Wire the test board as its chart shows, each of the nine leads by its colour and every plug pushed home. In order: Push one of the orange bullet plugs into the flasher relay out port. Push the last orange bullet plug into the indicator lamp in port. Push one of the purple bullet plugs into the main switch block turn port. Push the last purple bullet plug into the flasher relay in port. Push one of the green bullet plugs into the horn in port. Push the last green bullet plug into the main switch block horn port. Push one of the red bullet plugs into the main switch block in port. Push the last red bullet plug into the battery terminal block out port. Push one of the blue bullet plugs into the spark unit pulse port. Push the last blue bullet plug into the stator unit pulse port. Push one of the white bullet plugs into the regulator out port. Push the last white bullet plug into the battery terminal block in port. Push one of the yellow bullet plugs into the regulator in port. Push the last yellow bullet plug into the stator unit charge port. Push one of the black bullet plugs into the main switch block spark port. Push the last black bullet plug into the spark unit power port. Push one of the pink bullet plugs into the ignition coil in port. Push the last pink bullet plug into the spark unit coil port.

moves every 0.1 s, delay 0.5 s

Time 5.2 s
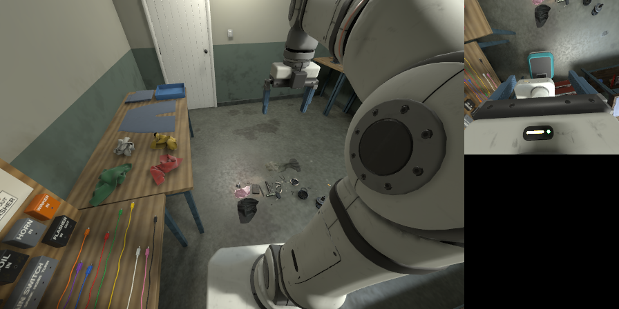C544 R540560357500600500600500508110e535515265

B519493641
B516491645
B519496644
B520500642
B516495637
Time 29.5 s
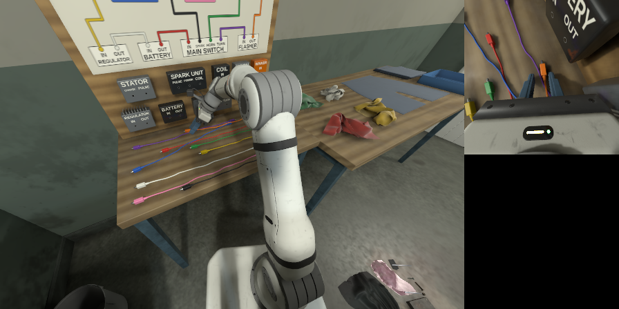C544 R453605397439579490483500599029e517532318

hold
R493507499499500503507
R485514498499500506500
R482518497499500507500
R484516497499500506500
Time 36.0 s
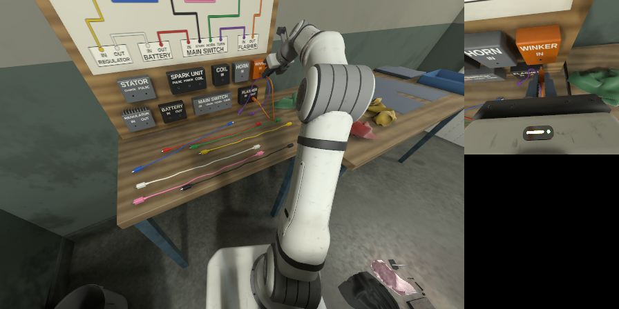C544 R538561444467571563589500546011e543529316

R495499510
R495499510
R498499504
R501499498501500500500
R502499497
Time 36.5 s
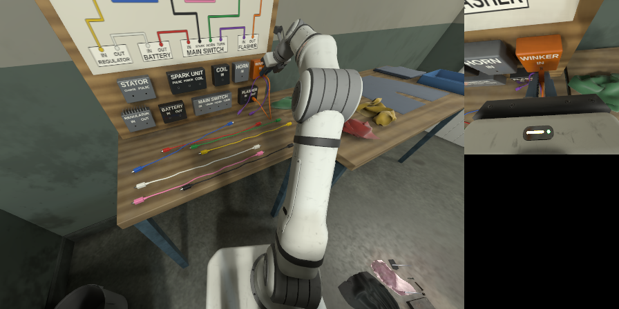C544 R536560448466570563588500547011e543531320

hold
hold
R502499497500501499510
R502499497500501499509
hold
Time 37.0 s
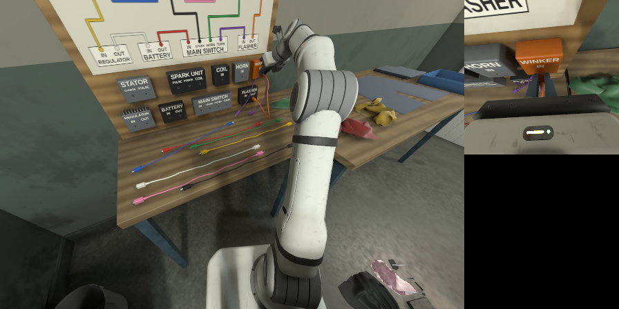C544 R535560449466570563588500547011e543532321

hold
R502497496
R505491489499501500500
R506484484499505500503
R503481484499511500500
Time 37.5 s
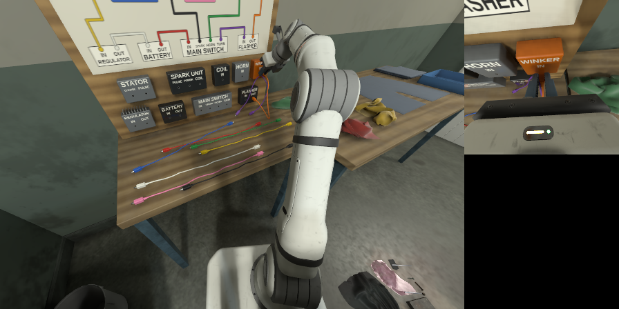C544 R535560449467570563588500547017e543532320

R498483488499516500500
R495486493499518500500
R492489495498519499500
R491492495498519499500
R488496493499519500500
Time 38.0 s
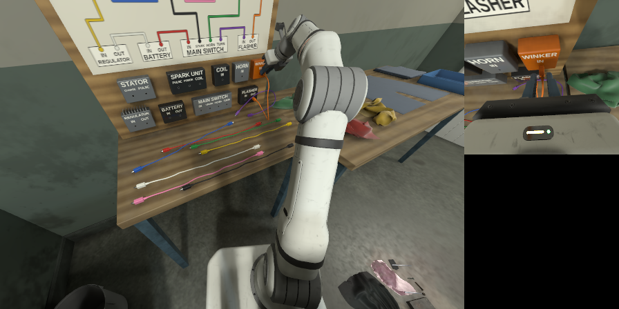C544 R537557445469571564590500544021e543529317

R486503492499519500500
R481511489498519500500
R476519486498518501500
R473526484499518501500
R472529483499519501500
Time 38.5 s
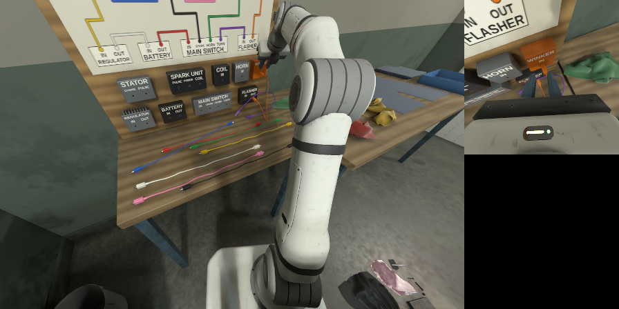C544 R534550441490573568599500514023e537525310

R472530482498519501500
R472530482498519501500
R471531482498519501500
R471530482498519501500
R471530482498519501500
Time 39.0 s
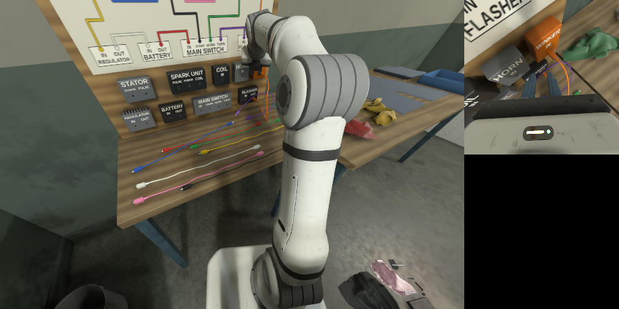C544 R524557435512574566598501481023e530523305

R471531482499519501500
R470531481499519501500
R471530481498519501500
R475530484498517501500
R483530489499515501500
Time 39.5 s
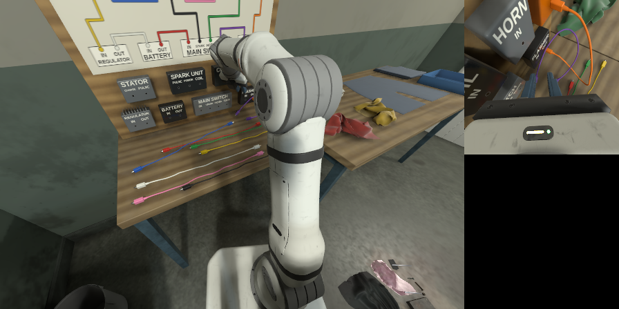C544 R509573425532576556586501450023e522524305

R493527496499510501500
R502521502499505501500
R506514504499502500500
R504506503500501500500
R501501501
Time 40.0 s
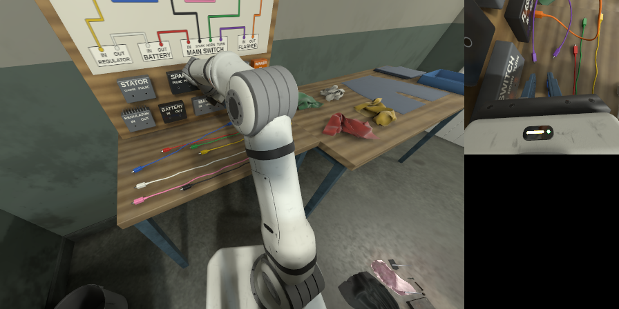C544 R495589416547578541565500424023e511529311

R501499500
hold
hold
R504499498500496500497
R508498497500491500500
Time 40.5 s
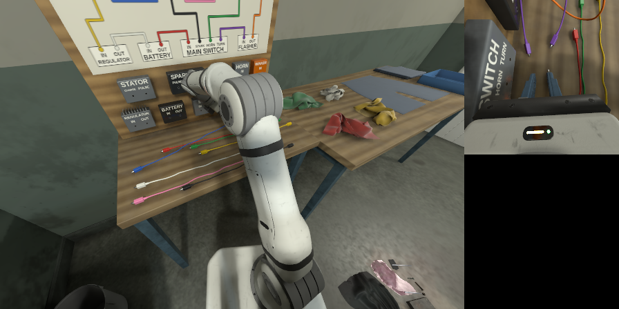C544 R494598416551579535557500418023e508533316

R514496495500486500500
R516496494500482500500
R518495493500480500500
R518495493500480500500
R518495493500480500500
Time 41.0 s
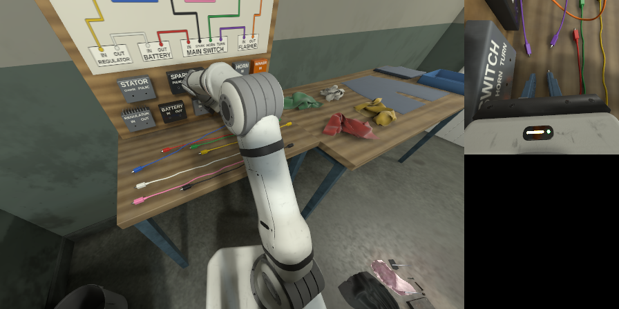C544 R495598416550579536559500419023e509532315

R518495492500480500500
R518495492500480500500
R518496492500480500500
R518496492500480500500
R518495492499480500500
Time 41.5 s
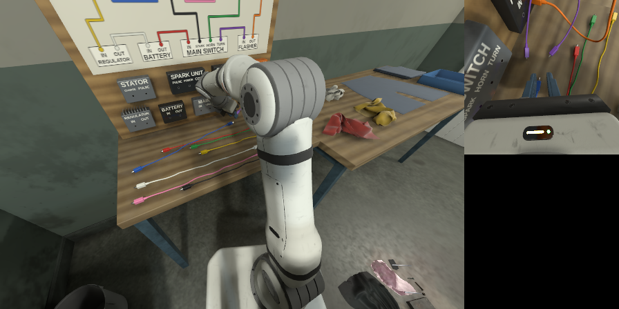C544 R503596413537578550580500441020e518523303

R518496492499480500500
R518496491499480500500
R518496491500480500500
R518496491500480500500
R518496491500480499500
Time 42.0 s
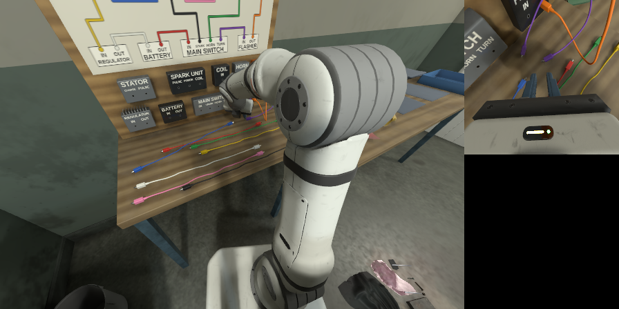C544 R512594409517578560596500473020e528518290

R517496490500480499500
R517496490500479500500
R518496490500479500500
R518495491500479500500
R517495490500479500500
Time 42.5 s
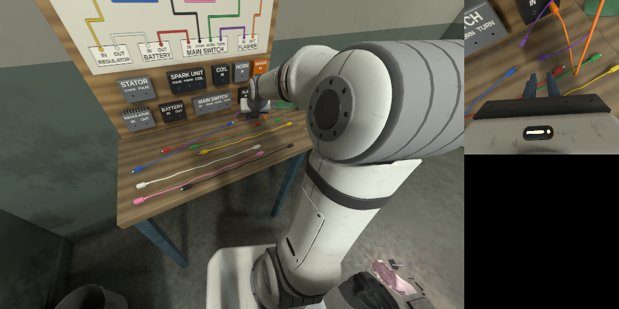C544 R522592405495579561600500508020e534516281

R517496491500480500500
R516497492500480500500
R515497494500480499500
R514498496500480499500
R511499499500480500500
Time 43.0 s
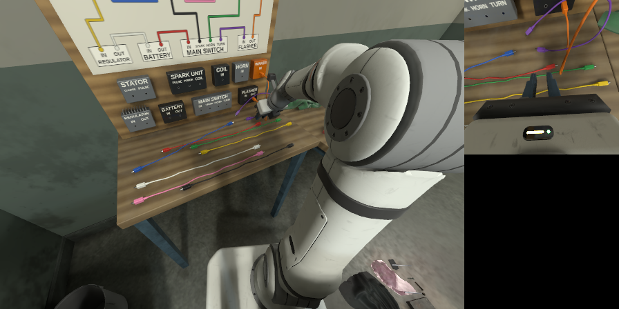C544 R531590400473579556590500543020e537516279

R509500502499480500500
R507500506499480500500
R505501509500479500500
R502502514500480500500
R498503519500480500500
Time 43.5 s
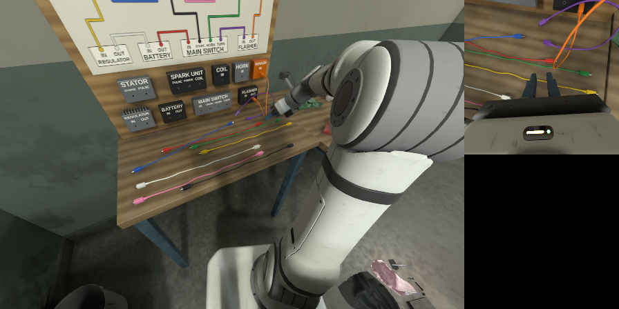C544 R539588396456579543569499572020e541517285

R493505526500480500500
R489507531500480500500
R486508536500480500500
R485508537500480500500
R482511535500482501500
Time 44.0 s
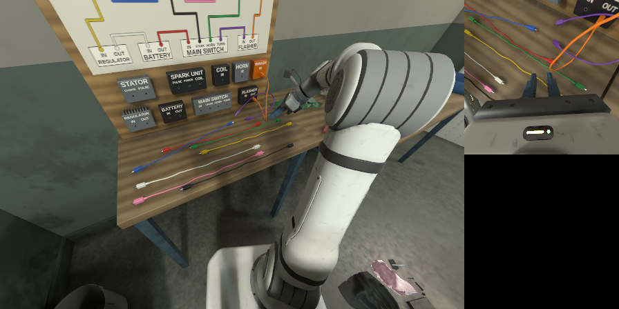C544 R542588400443579524539500592020e547521300

R479514530500485501500
R479515519500490500500
R482514508500495500500
R490508500
hold
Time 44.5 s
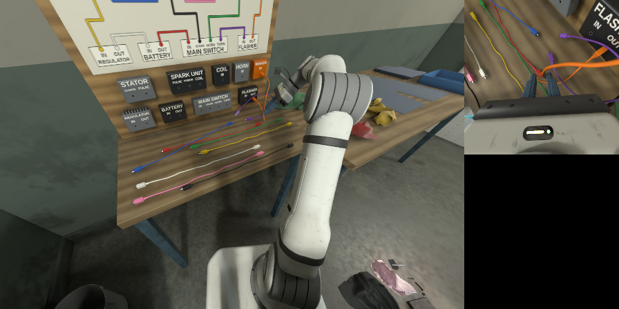C544 R537591416439579502503500600020e550536325

R500500500
hold
hold
hold
R510495498500501500500
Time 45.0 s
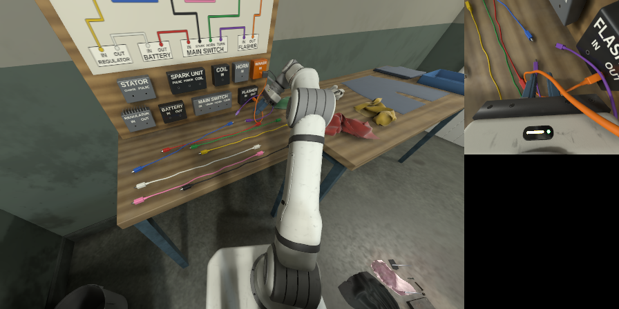C544 R528598424439579491487501599020e548547338

R521491495500502500500
R532487493501503500500
R535485491501504500500
R536484486500507500500
R534484479499510500500
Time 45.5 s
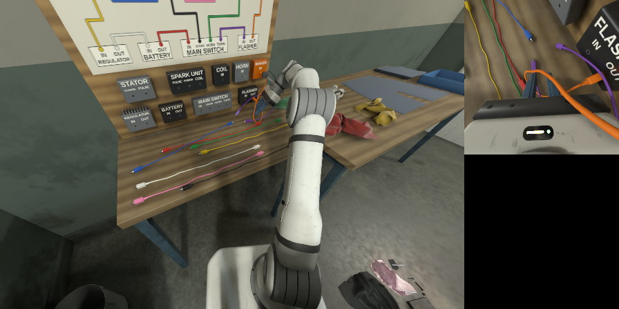C544 R528598424439579492487500599020e548547337

R530484471500514500500
R523486466500518500513
R510490468500520500500
R497496474500520499500
R484502482500519499500
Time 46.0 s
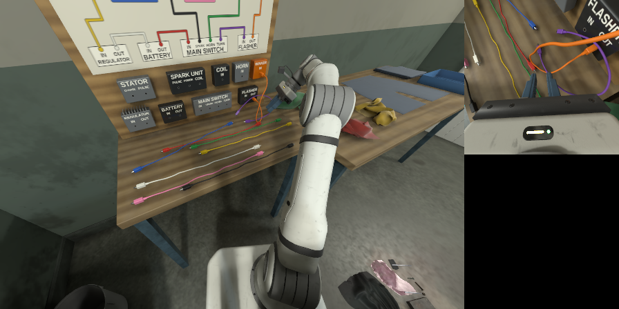C544 R545591419438579498496500600020e554543332

R477505487500517500500
R478506493500513500500
R483504496500510500500
R491502498
hold
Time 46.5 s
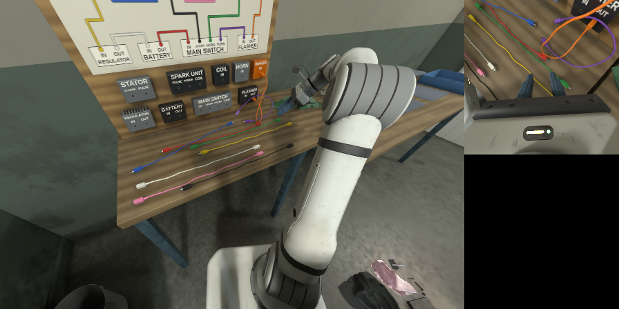C544 R551586404441579518529500596033e553527310

R501500500499500500500
hold
R500500500
R498500500500500500496
R490501497500499499500
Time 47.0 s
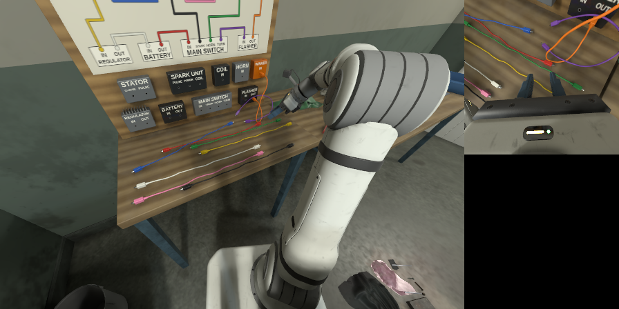C544 R542588402445578529546500589033e546521299

R480502493500498498500
R466504489499496497500
R457505487498495497500
R452508494498493496500
R454510505498491496500
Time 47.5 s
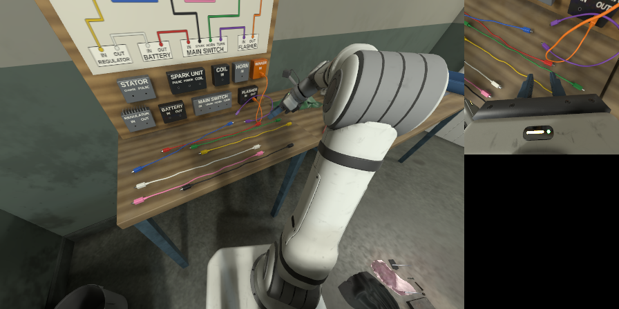C544 R542589401445579528546500589033e546521299

R461512521499489497500
R471513531499489498500
R486512534499491498500
R498510529500494499500
R507507522
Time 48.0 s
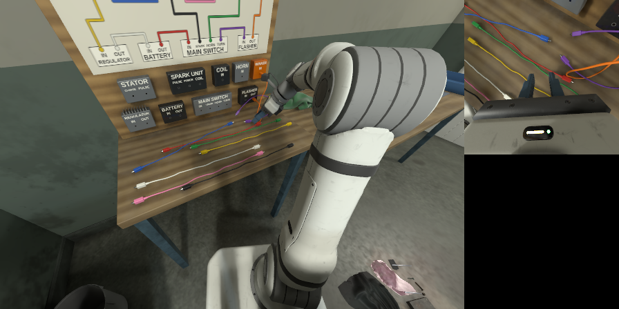C544 R522592398448583521537500593029e540519295

R510505516
R508502508500500500500
hold
R501500500
hold
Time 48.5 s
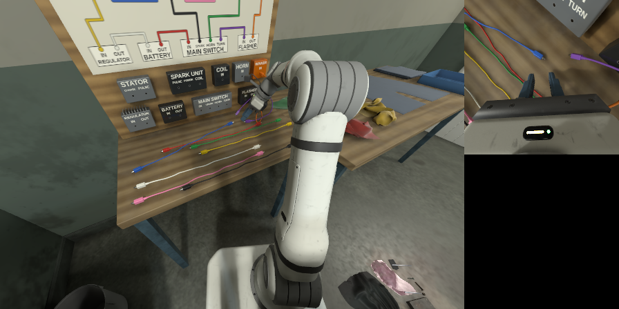C544 R513598412448585512523500597029e538527313

R500500500
hold
hold
R500499500
hold
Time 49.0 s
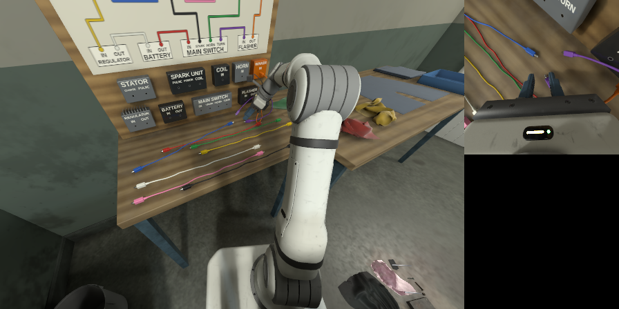C544 R515599415448585512523500597029e539529317

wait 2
R503505502500499500500
R507510505500497500500
R509513508500497500500
R508512507500497500500
R505510504
R503509502500499500500
